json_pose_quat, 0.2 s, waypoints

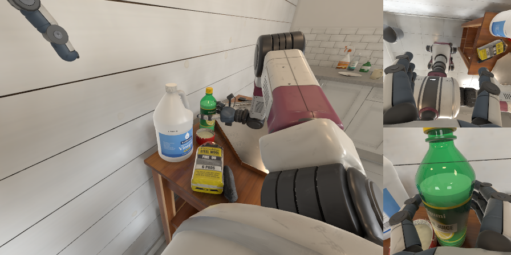R 499 -657 119, 98 16 -9, 16 -99 -1, 97, tips 0 -60 145, 23 55 147, 0 54 146, -23 54 146. L 384 -67 444, 0 0 -100, 0 -100 0, 126, tips 0 76 145, 23 -74 147, 0 -74 147, -23 -74 147. Camera 133 -71 464, 52 -66 -54, -79 -61 0
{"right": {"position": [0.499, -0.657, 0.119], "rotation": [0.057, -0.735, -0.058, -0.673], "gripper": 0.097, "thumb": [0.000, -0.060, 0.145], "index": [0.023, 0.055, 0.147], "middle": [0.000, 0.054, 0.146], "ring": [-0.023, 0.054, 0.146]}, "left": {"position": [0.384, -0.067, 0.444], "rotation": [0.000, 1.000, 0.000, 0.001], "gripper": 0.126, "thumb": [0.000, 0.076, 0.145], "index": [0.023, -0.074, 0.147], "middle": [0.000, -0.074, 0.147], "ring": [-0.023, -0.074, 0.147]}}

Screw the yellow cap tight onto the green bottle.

{"right": {"position": [0.517, -0.653, 0.109], "rotation": [0.058, -0.735, -0.058, -0.673], "gripper": 0.086, "thumb": [0.000, -0.053, 0.145], "index": [0.023, 0.050, 0.147], "middle": [0.000, 0.048, 0.146], "ring": [-0.023, 0.048, 0.146]}}
